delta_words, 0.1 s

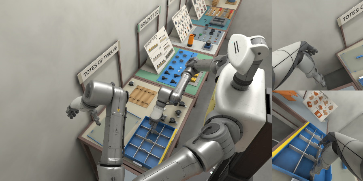R 99 1047 729, -6 100 -4, -53 -7 -85, 67, tips 9 -7 134, 17 105 136, 7 47 80, -10 44 72. L -229 643 501, 0 100 0, 91 0 -41, 104, tips 9 10 133, 25 -112 135, 6 -113 135, -11 -113 131. Base. Camera 1133, -2 70 71, 100 3 0

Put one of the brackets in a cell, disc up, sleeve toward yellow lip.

R right 32 down 2 away 23 tipaway 3 cw 8 tipleft 4 close 12t502511500i500494499m500500500r500500499 L right 0 tipaway 0 B500500500
